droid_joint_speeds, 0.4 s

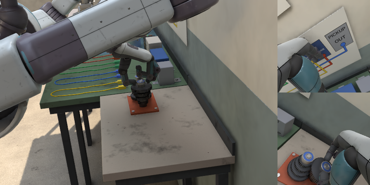R joints 144 -1 -102 123 -115 92 -51, 504 236 87, 5 4 -100, 100 -5 5, 18, tips 23 31 133, 26 83 135, 9 56 79. L joints 83 77 -6 110 79 -98 21, 625 533 335, 0 0 -100, -100 0 0, 119, tips 21 13 152, 30 -130 154, 6 -130 154. Torso joints 282. Camera 343 -939 563, 12 91 -39, 98 -16 -9

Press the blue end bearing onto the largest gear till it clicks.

[0.11, 0.05, 0.16, -0.01, 0.16, 0.05, -0.10, 0.77, 0.000, -0.011, 0.001, -0.002, 0.018, 0.000, 0.000, -0.004, 0.029, 0.00, 0.00, 0.00, 0.00, 0.00, 0.00, 0.00, 0.00, 0.000, 0.000, 0.000, 0.000, 0.000, 0.000, 0.000, 0.000, 0.000, 0.000]
